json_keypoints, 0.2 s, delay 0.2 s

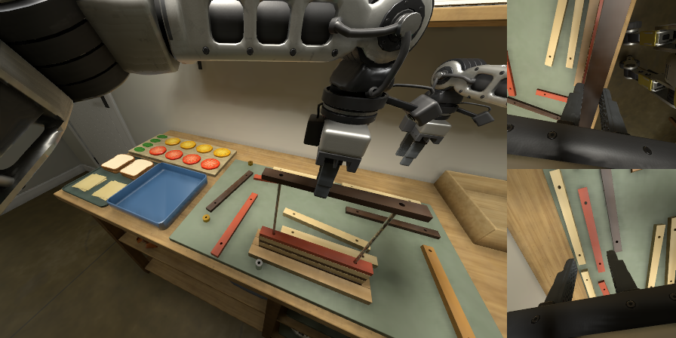R 537 -435 231, 0 0 -100, -92 38 0, 43. L 342 -119 302, 0 0 -100, -93 37 0, 23. Base. Head 0 38. Camera 127 0 502, 79 0 -61, 0 -100 0
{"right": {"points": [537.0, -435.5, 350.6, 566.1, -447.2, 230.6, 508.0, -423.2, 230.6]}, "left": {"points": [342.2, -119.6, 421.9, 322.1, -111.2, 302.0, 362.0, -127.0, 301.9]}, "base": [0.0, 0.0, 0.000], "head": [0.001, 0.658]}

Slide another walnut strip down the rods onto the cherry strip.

{"left": {"points": [343.8, -118.8, 414.3, 334.3, -114.8, 294.3, 353.0, -122.2, 294.3]}}
